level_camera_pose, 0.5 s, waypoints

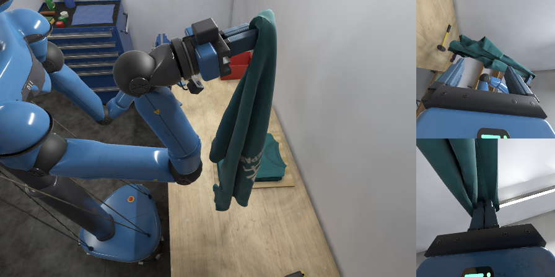R 96 219 386, 93 -17 32, -32 0 95, 7. L -99 679 710, 73 2 -69, 19 -97 17, 90. Base. Camera 1991, 2 81 58, 100 -3 0
R524555346593483532468500595007 L475670427573502431519403517090 B500500500

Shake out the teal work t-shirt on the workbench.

R524562345585483550449500586006 L478674423570505428538413531090
